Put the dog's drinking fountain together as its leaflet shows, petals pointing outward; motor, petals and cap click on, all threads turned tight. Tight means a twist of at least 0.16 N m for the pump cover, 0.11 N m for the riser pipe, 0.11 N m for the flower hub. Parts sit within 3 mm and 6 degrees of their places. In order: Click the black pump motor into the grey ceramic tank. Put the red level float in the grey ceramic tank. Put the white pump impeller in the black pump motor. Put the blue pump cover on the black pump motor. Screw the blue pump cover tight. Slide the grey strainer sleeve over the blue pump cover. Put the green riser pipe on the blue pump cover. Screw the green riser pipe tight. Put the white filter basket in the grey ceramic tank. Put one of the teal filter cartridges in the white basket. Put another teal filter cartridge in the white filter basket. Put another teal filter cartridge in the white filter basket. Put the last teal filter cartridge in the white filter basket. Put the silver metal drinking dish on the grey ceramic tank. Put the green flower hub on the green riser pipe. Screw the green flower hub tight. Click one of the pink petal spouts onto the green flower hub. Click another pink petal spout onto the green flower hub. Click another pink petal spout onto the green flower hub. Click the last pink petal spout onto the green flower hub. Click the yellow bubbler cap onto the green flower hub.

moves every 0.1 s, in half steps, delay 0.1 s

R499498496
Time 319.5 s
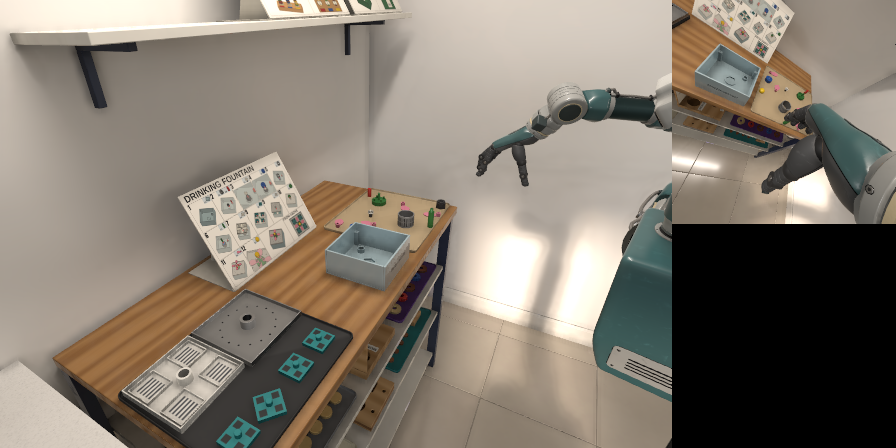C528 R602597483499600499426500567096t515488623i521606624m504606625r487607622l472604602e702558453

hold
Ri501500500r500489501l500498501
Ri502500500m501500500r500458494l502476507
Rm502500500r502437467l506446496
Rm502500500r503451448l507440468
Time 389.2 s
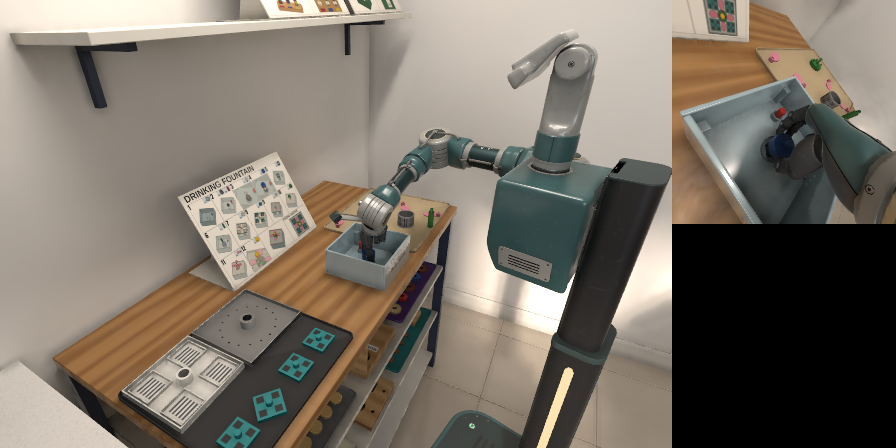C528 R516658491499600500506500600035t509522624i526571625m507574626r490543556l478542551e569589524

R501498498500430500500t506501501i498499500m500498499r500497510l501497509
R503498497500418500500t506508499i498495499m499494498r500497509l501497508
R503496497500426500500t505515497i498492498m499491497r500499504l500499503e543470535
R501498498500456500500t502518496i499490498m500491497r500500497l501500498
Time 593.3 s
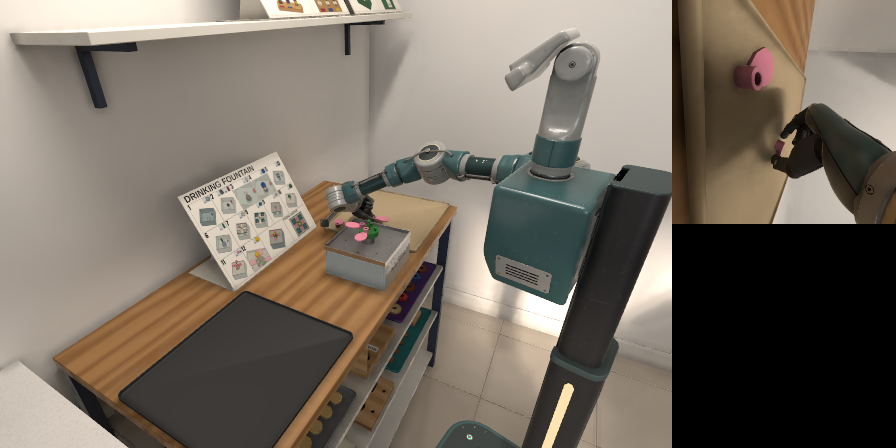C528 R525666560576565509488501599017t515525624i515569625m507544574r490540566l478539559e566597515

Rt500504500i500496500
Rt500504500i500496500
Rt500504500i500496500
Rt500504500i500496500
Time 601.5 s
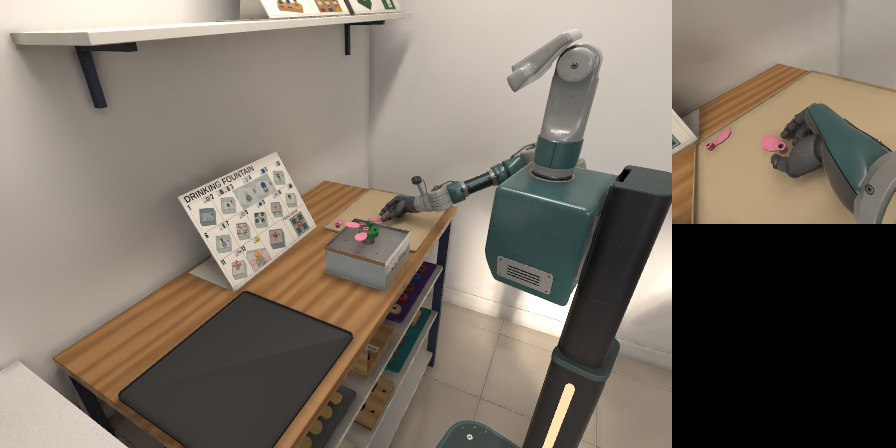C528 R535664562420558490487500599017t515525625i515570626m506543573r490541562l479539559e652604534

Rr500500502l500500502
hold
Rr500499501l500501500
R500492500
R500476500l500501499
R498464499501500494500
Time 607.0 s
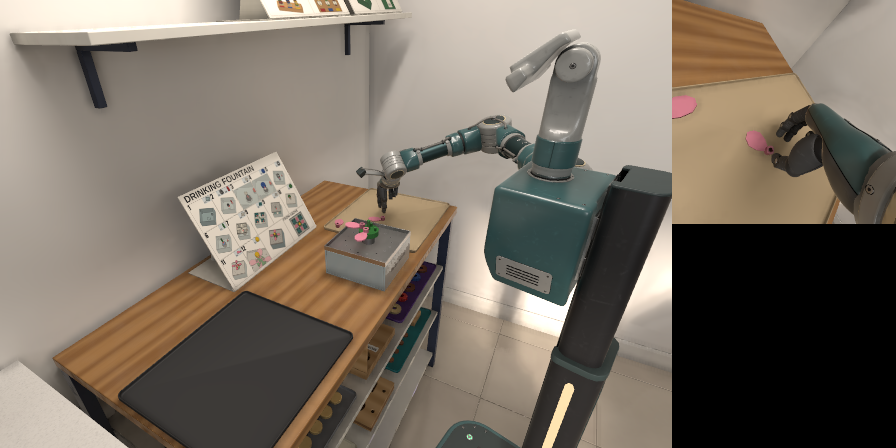C528 R534655562499600499498501600026t515526625i524567626m506568625r490540566l479539560e616584539

R499494494500506500500
R501510496500504500500
R501512496
hold
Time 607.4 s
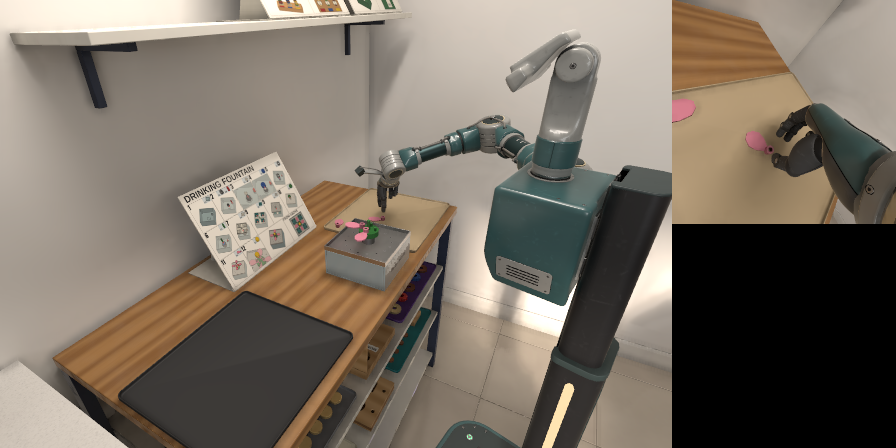C528 R534654562499600500502500600026t515526625i524567626m506568625r490540566l479539560e615584539

hold
hold
hold
R500510498
R500522500500498500500
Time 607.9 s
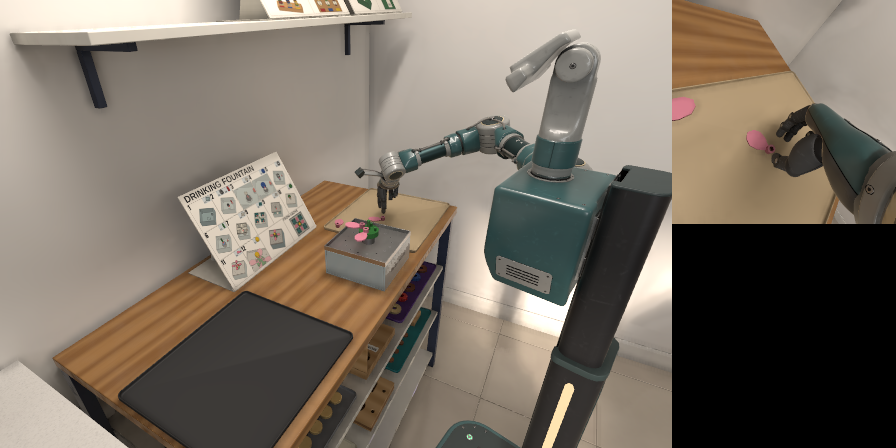C528 R534655561499600500502500600026t515526625i524567626m506568625r490540566l479539560e615585539

R500530500
R500528498500498500500t500503500i500496500m500497500
R501526496t500505500i500494500m500495500
R501522498t500505500i500494500m500495500
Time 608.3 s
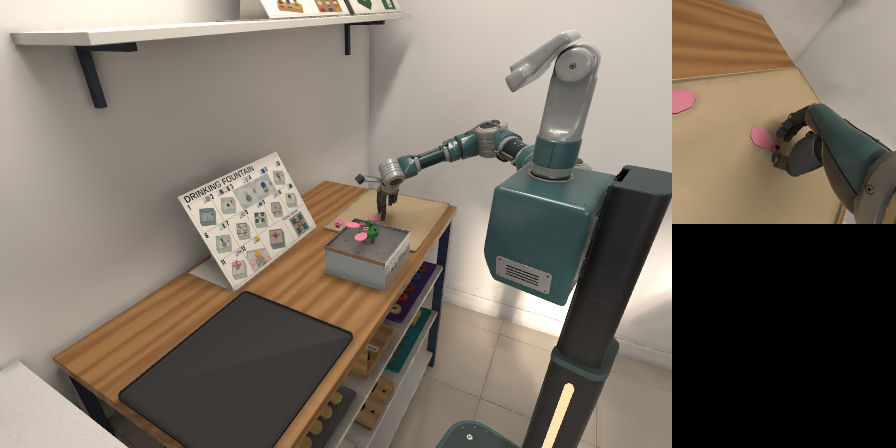C528 R534661562499600500500500600023t515528625i524565626m506566625r490540566l479539560e614588539

R501514498t500505500i500493500m500495500
Rt500505500i500494500m500495500
Rt500505500i500493500m500495500
Rt500500499i500493500m500495500
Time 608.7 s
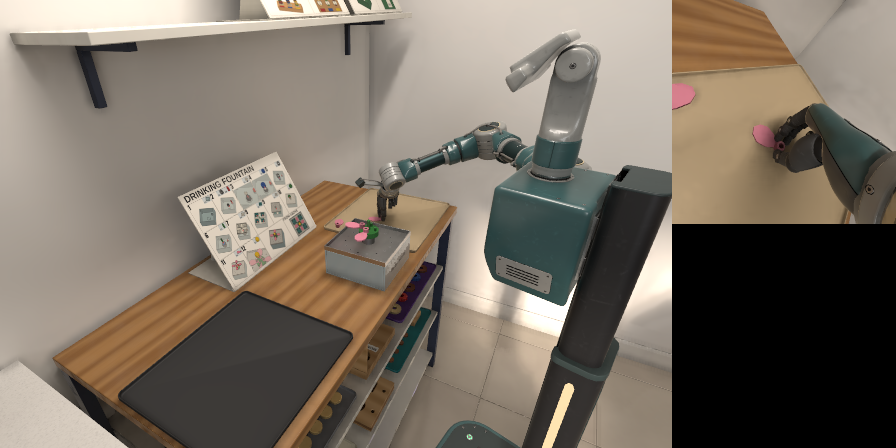C528 R534664562499600500500500600011t515533625i524558626m506560626r490540566l479539560e614589539

Rt500503499i499497499m500499499
Rt501508498i499496498m500498498r500500499l500500498
Ri499498498r500500497
Rt501509498m500497499l501500497
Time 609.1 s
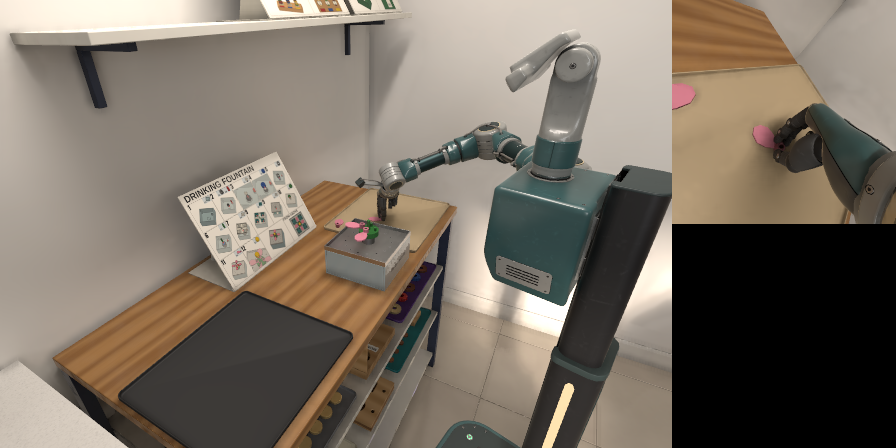C528 R534664562499600500500500600009t515533625i524555626m506558625r490540566l478539559e614589539

Rt501507498r500500497
Ri499496499r500500497l501501498
R499494496500498500500l500500498
R498472492500494500500
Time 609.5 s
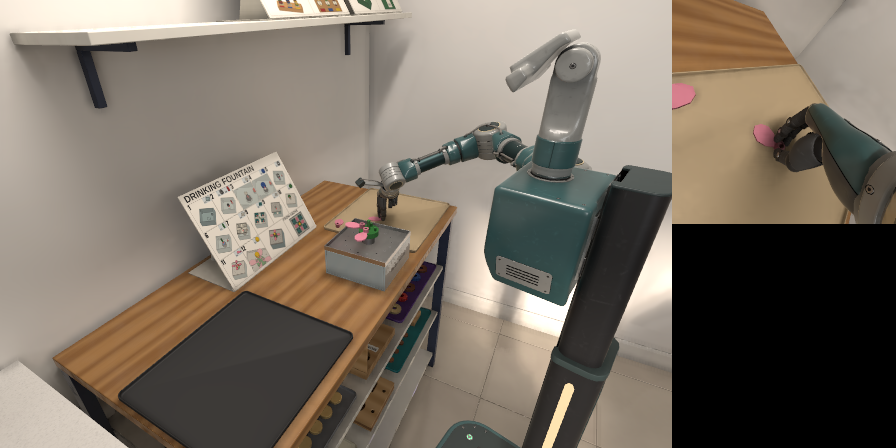C528 R534664562499600500500500600008t515535624i524556626m507559625r490540561l479540556e614589539

R497448486500488500500r500501498l500501498e513472501
R497442476500476500500e521466501
R496452466500466500500
R495462462500462500500
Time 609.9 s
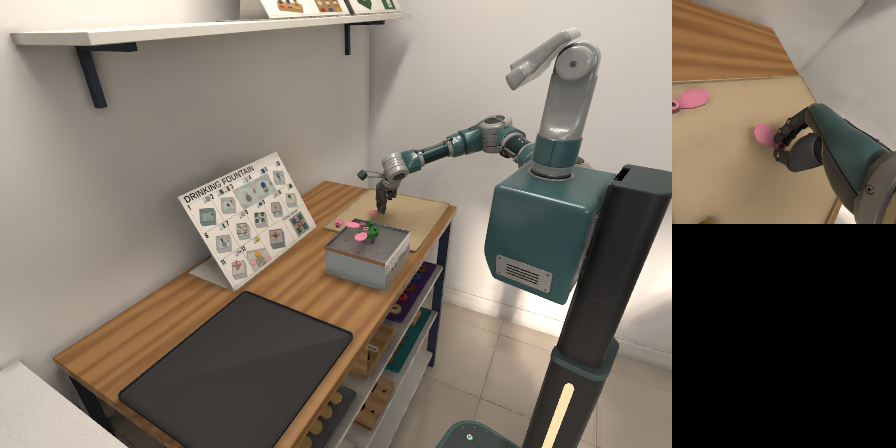C528 R533655559499600500490500600008t515535624i524556626m507559625r490541560l478541554e617584539

R493466463500462500500
R493470463500462500500
R493474463500462500500
R493474463500462502500
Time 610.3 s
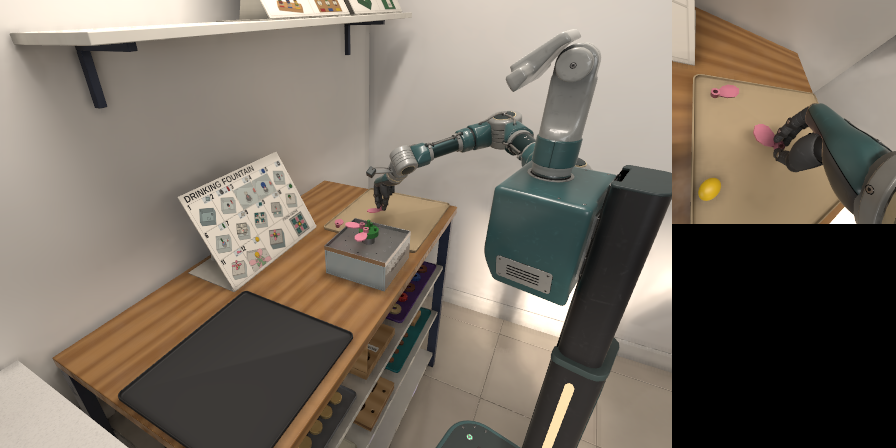C528 R532648551500600500460500592008t515535624i524556626m507559625r490541559l479541554e623581540

R495476462500462500500e529488500
R495478462500460500500e524488498
R493478463500460500500e522492499
R493480463498462500500e522492499
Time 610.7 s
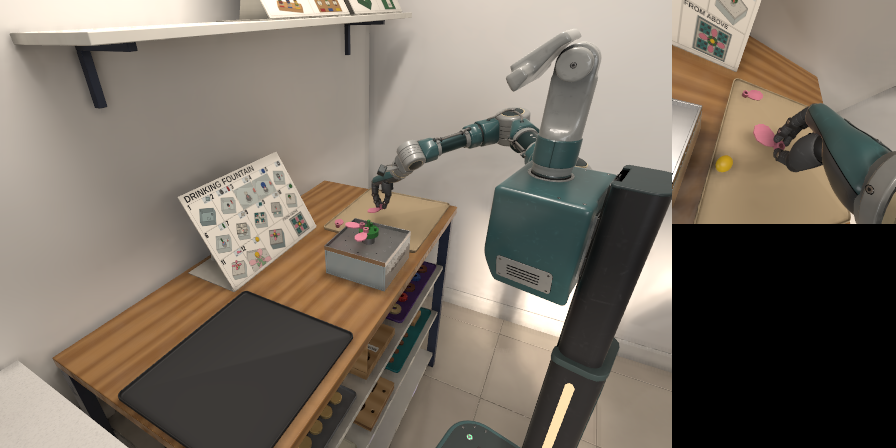C528 R531643544499600500435500576008t515535624i524556626m507559625r490541559l479541554e628579539

R493478463498462500500
R496480464500462500500
R495480462500462502500
R493482463500462502500
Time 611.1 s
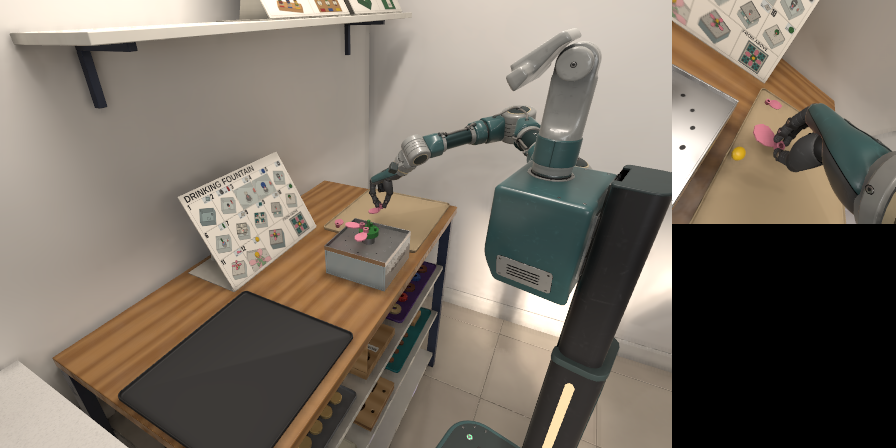C528 R530639537500600500419500558008t515535624i524556626m507559625r490541559l479541554e632578539

R493482463500462500500
R493482463500462500500
R493482463500462500500
R495482462500462500500
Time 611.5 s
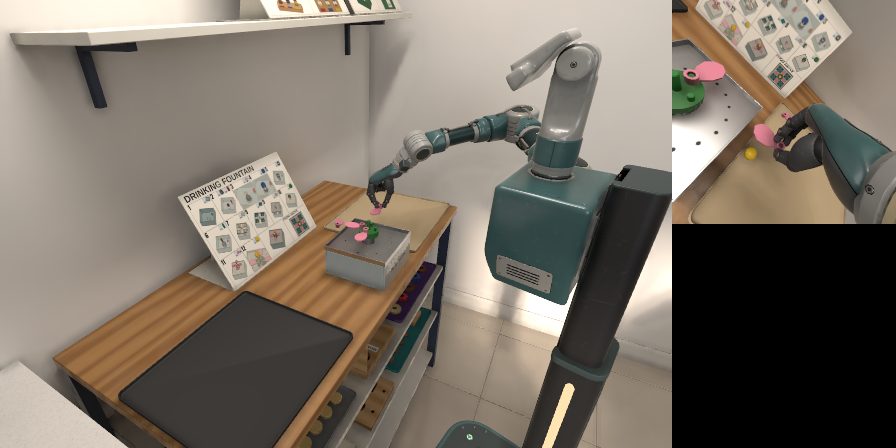C528 R528635529499600500405499530008t515535624i524556626m507559625r490541559l479541554e633577539

R495482462498460500500
R493482463498460500500e496492499
R493484463500462500500
R493482463500462502500
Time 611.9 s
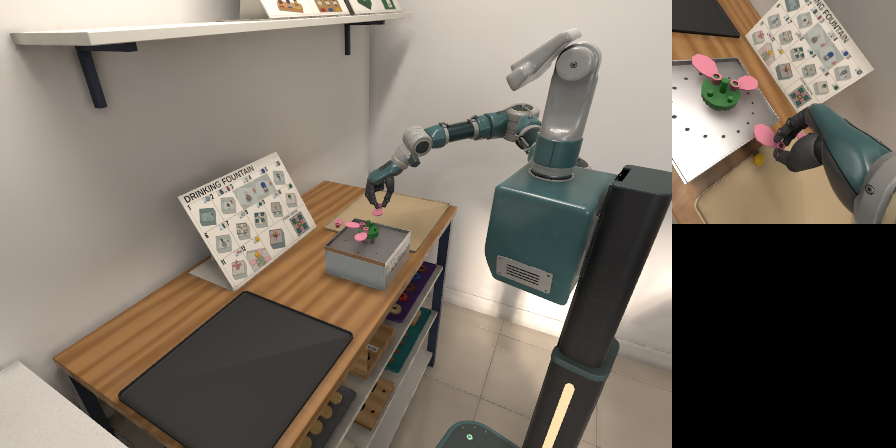C528 R527632522499600499400499505008t515535624i524556626m507559625r490541559l479541554e633576539

R495482462500462500500
R495484462500462500500
R493484463500462500500
R493484463500462500500
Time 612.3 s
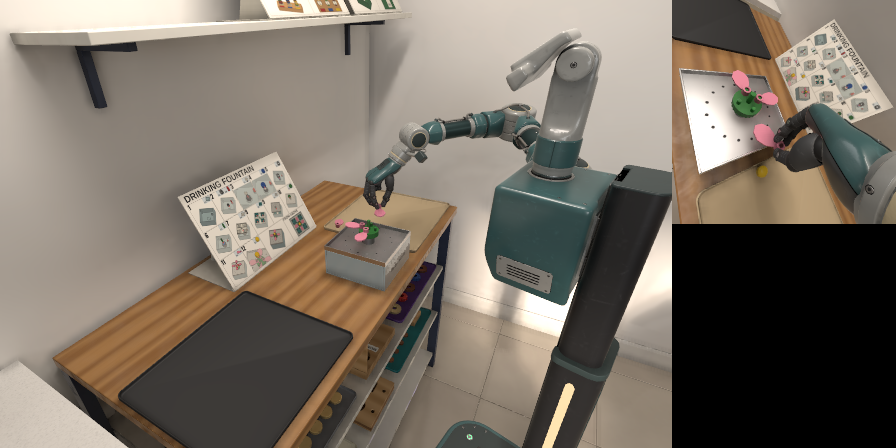C528 R526628514499600500404499474008t515535624i524556626m507559625r490541559l479541554e630576539

R495484462500462500500
R493484461500460500500
R493484463500460500500
R493484463500462500500e469498499
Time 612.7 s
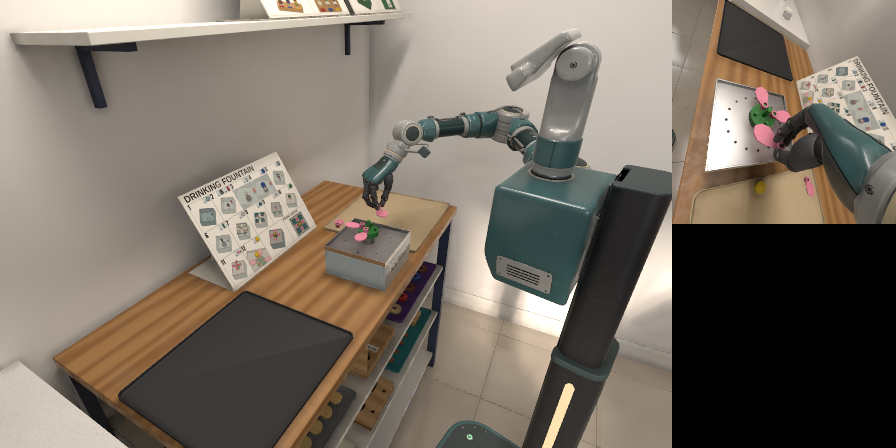C528 R525625507499600500413499450008t515535624i524556626m507559625r490541559l479541554e625577539

R495486462500462500500
R495486460500462500500
R495488462500462500500
R493492463500462500500
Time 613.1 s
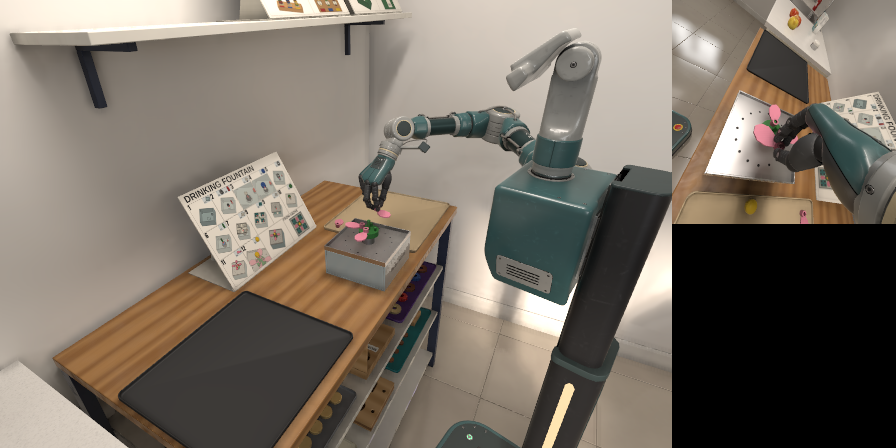C528 R524622500499600499431499428008t515535624i524556626m507559625r490541559l479541554e618577539

R493496463500462500500
R495504462500462500500
R496514464500464500500e459510493
R495528470500472500500e470512495
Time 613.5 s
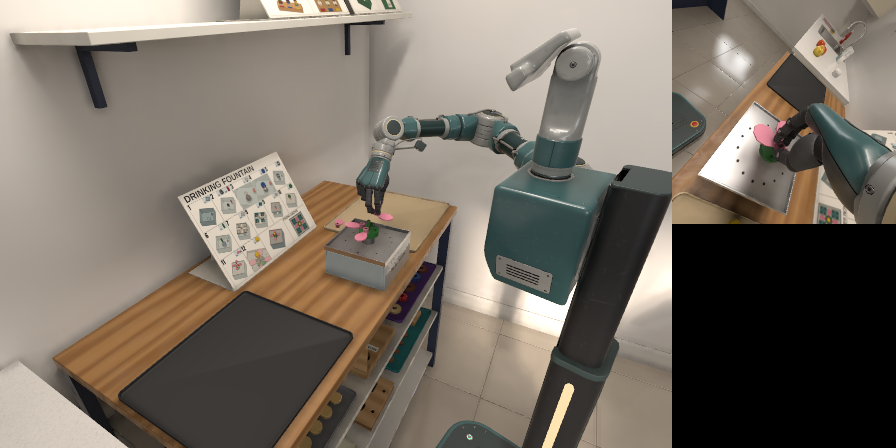C528 R523622492499600499457499410008t515535624i524556626m507559625r490541559l479541554e610580538

R497536478500480500500
R499528488
hold
hold
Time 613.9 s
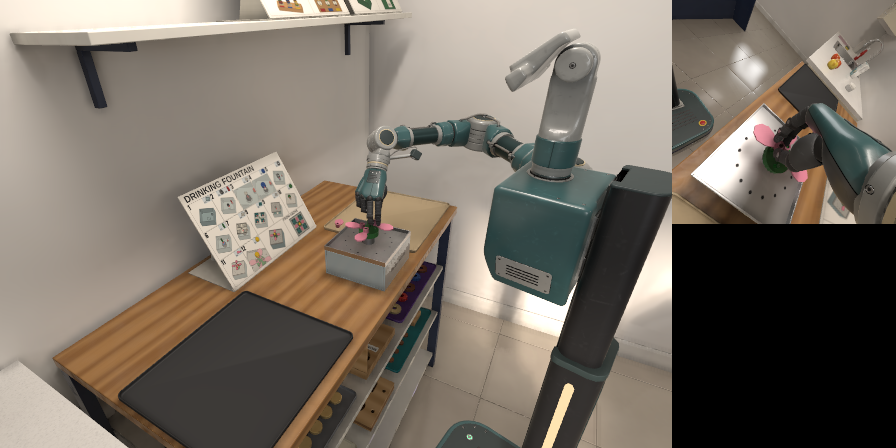C528 R522628488499600499468499405008t515535624i524556626m507559625r490541559l479541554e605582537

hold
R500506498503498503500
R500514498t501506499i499495498r500501500
R501518498
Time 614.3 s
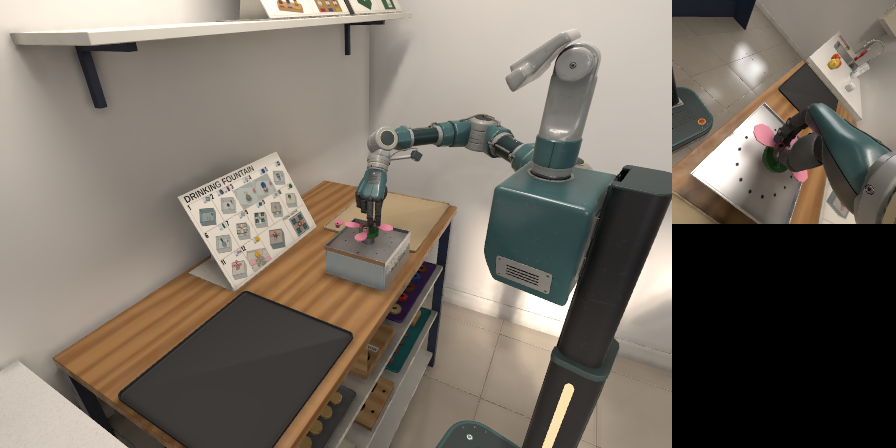C528 R522629489498600500469499405008t515535624i524556626m507559625r490541559l479541554e605583537

R501516498502500501500
R501510498
hold
hold
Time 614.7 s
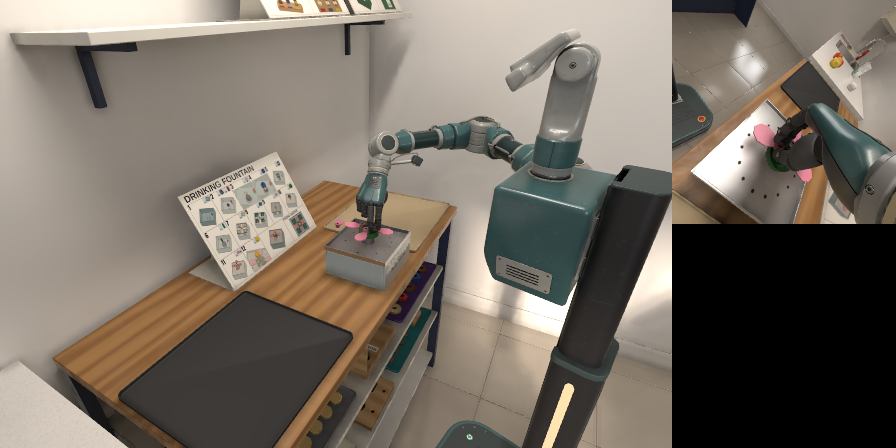C528 R522632489497600501469500405008t515534625i524555626m507558625r490541559l479541554e605584537

R501502496500498502500
R501504496
R501504498502498501500
R500500498
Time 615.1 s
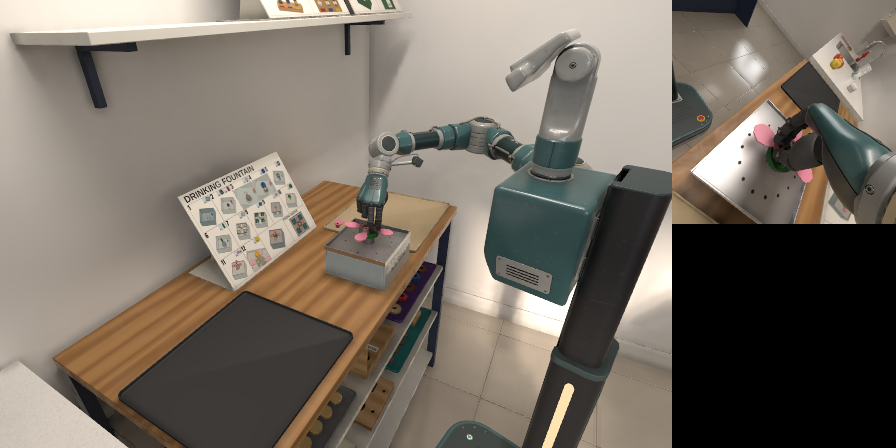C528 R522632489496600501470499405008t515534625i524555626m507558625r490541559l479541553e605585537

hold
hold
Rt500503499i499498499m500498499
Rt499500500i499500500m500499500
